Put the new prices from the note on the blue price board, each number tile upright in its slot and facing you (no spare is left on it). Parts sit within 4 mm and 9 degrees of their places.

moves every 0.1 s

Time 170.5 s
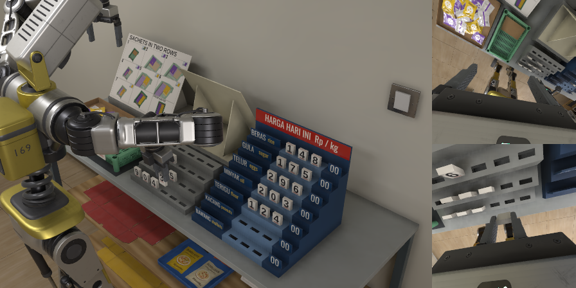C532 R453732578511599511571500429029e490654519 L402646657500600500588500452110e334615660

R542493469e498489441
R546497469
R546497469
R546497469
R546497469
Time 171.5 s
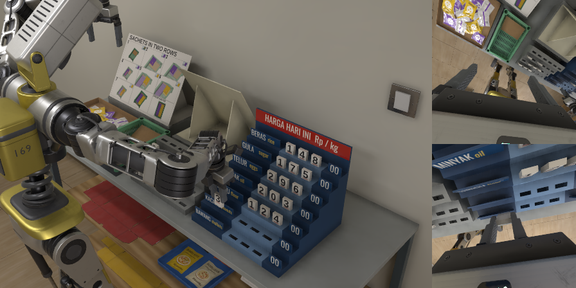C532 R500728542510599511571501429029e474654470 L402646657500600500588500452110e334616660

R539506484
R532510493
R523512498
R513512501500500499500
R506509502
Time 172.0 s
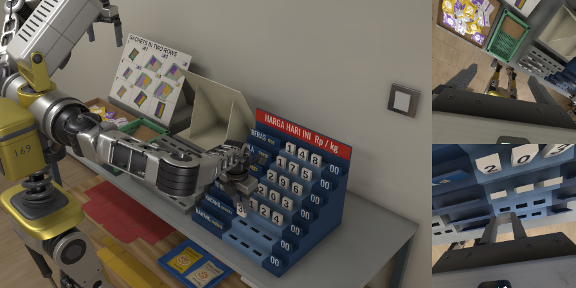C532 R515733537510599511571500429029e476655472 L402646657500600500588500452110e334616660

R502506501
R501504500
Re501498501
hold
hold
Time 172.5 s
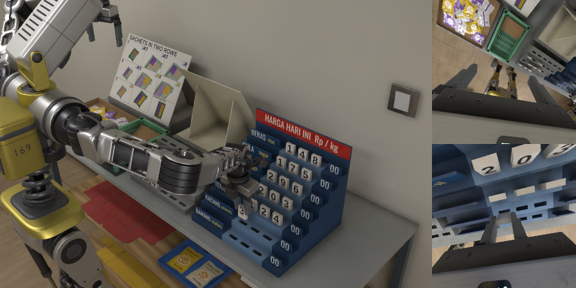C532 R515735538511599511571500429029e477654473 L402646657500600500588500452110e334615660

hold
hold
R500507501
R500514501
R500515501
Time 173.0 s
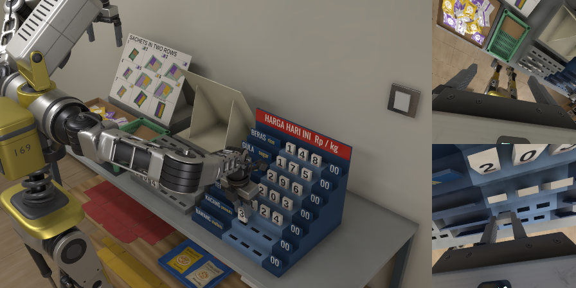C532 R515739538511599511571500429029e477655474 L402646657500600500588500452110e334615660

R500511500
R500509499
R500508500
R500507501
R500505500
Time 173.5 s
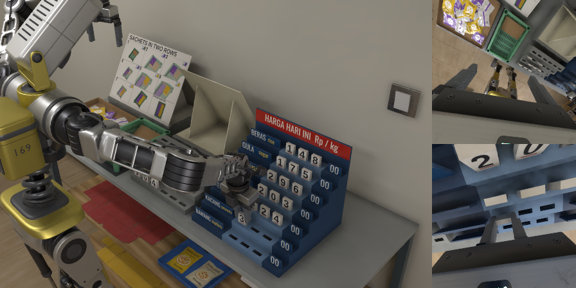C532 R515743538511599511571500429029e479655476 L402646657500600500588500452110e334615660

hold
hold
R500502500500500500514
R500502500500500500508
R500501500
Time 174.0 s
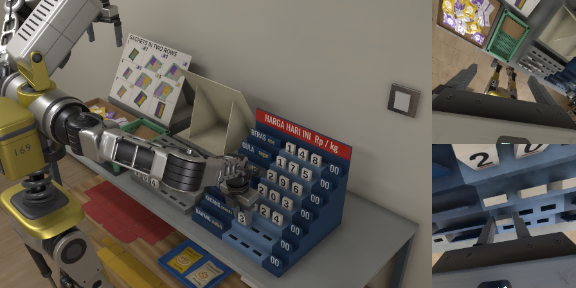C532 R515744538511599511571500429037e479655476 L402646657500600500588500452110e334615660

hold
hold
hold
hold
R498493498
R496486495
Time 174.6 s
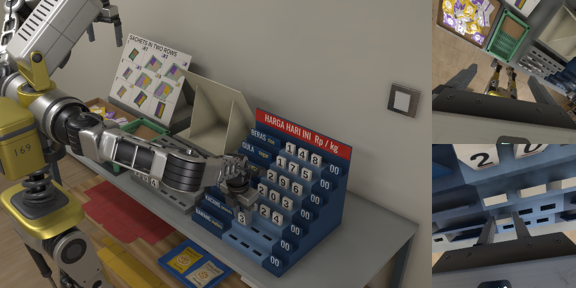C532 R515743538511599511571500429037e478655475 L402646657500600500588500452110e334615660

R493480493
R490477494
R484477502
R477479512501500499500
R472486525
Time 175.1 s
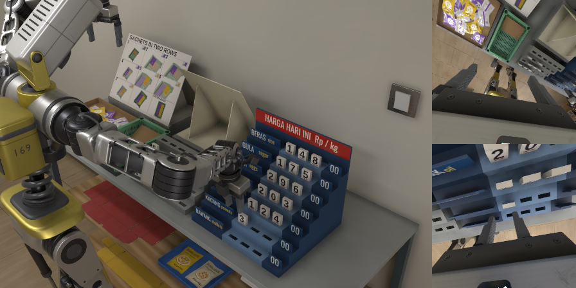C532 R508731538512599512571500429037e474655469 L402646657500600500588500452110e334615660

R469493534
R467497539501500500500
R467497540501500499500e518495531 Le500500499
R467497539501500499500e518493534
R467497539502500499500
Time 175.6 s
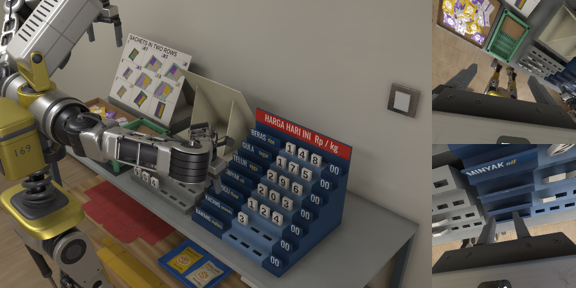C532 R491728559514598513571500429037e483653483 L402646657500600500588500452110e334615660

R467497539502500499500
R467497539501500499500
R467497539501500499500
R467496539502500499500e507497549
R467496539502500499500e503496552
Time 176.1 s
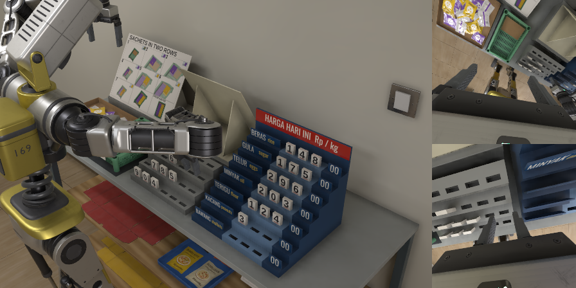C532 R475727580516598515570499429037e490651507 L402646657500600500588500452110e334615660

R468496539502500499500e499498552
R468497539e495501552
R468498538501500499500e491501552
R474500535e490502544
R481504531502500499500e489503536
